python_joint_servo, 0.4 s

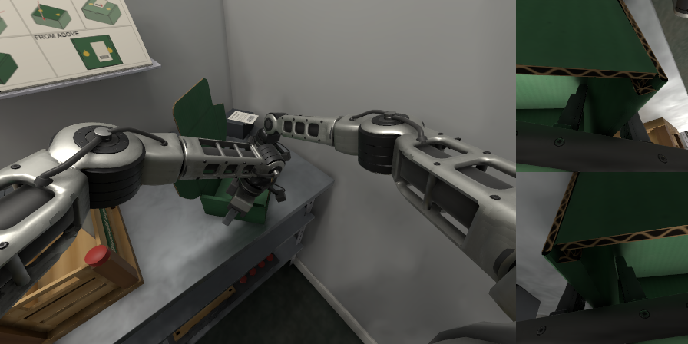R joints 77 15 -102 42 110 -47 -50, 636 -84 30, 26 39 -88, -92 38 -11, 36. L joints 84 -13 -118 59 -90 92 -43, 433 0 33, 0 50 -87, -89 39 22, 38. Torso joints 475. Base. Head -11 45. Camera 118 -16 501, 70 -14 -70, -20 -98 0
right.servo_j([1.343, 0.254, -1.776, 0.739, 1.919, -0.814, -0.870])
right.gripper.move(0.036)
left.servo_j([1.458, -0.230, -2.065, 1.025, -1.572, 1.612, -0.757])
left.gripper.move(0.038)
torso.move(0.475)
base.move(0.000, 0.000, 0.000)
head.move(-0.200, 0.779)

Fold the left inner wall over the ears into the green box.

right.servo_j([1.324, 0.244, -1.761, 0.705, 1.934, -0.814, -0.907])
left.servo_j([1.411, -0.252, -2.095, 0.974, -1.585, 1.601, -0.772])
left.gripper.move(0.036)
torso.move(0.474)
